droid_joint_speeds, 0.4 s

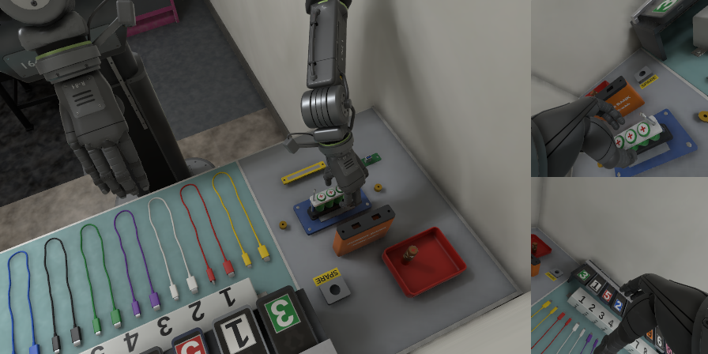R joints 137 5 -113 101 -84 67 -87, 468 74 379, 0 0 -100, 100 0 0, 81, tips 13 -10 103, 18 89 104, 3 90 105, -11 90 102, -24 88 86. L joints 53 74 -74 102 52 -53 51, 499 393 82, -13 -2 -99, -97 -20 13, 40, tips 13 -12 104, 20 -64 105, 5 -64 105, -8 -34 54, -18 -33 50. Torso joints 783. Base. Camera 805 147 774, -50 16 -85, 39 92 -6

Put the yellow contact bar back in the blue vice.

[0.00, 0.00, 0.00, 0.00, 0.00, 0.00, 0.00, 0.00, 0.000, 0.000, 0.000, 0.000, 0.000, 0.000, 0.000, 0.000, 0.000, 0.000, 0.000, 0.000, 0.000, 0.000, 0.000, 0.06, 0.05, 0.04, 0.08, 0.07, -0.09, -0.04, 0.54, 0.000, 0.000, 0.000, 0.000, 0.000, 0.000, 0.000, 0.000, 0.000, 0.000, 0.000, 0.003, 0.000, 0.000, 0.000, 0.000, 0.000, 0.000, 0.000]
